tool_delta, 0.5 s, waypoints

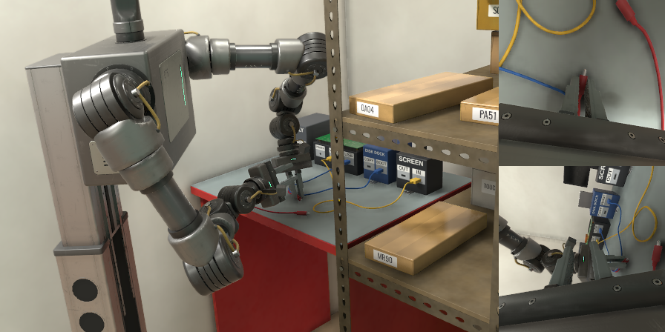R 60 557 1537, 69 -2 73, 29 93 -24, 26. L 84 683 1687, 11 94 -33, -95 0 -31, 10. Base. Camera 698, -3 32 95, 100 9 0

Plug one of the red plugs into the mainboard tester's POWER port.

R501499499 L495464440506501474490 B500500500
